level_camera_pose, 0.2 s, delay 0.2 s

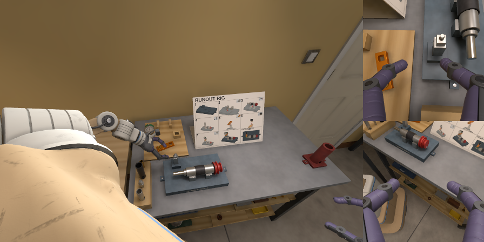R 404 446 129, -54 60 59, 74 0 67, 71, tips 0 -45 146, 0 44 146. L -80 609 445, 62 77 15, 22 1 -97, 48, tips 0 33 146, 0 -32 146. Base. Head 47 43. Camera 1553, 0 68 73, 100 0 0
R601612282446560559574500567071t500500500i500500500 L480652361562577515522501403048t500500500i500500500 B500500500 E500500

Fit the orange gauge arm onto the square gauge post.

R601612283446560559574500567071t500499500 L469657382544587520542500409049t500501500
